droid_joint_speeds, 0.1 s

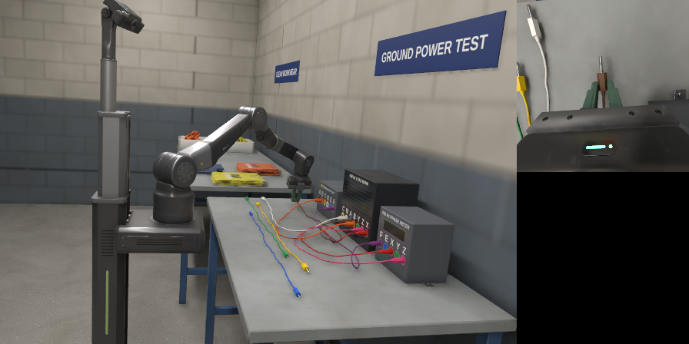R joints -39 71 39 19 59 -62, 646 476 882, -1 35 -94, 100 5 0, 17. Torso joints 512. Base. Camera 84 -1546 1370, 18 97 -17, 98 -17 7

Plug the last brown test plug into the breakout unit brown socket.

[-0.04, -0.21, 0.26, -0.15, -0.27, 0.76, 1.00, 0.000, 0.000, 0.000, 0.00]
